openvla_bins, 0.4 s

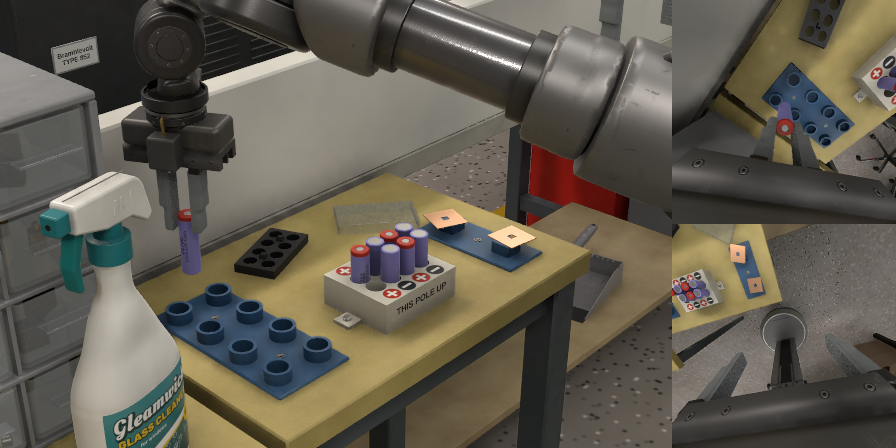R 348 -227 1234, 2 89 46, 74 -32 59, 110. L -166 -6 1198, 1 89 46, 96 12 -26, 21. Camera 681, -2 -89 -46

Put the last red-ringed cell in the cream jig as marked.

128 128 128 128 128 128 255 197 117 126 128 107 117 37
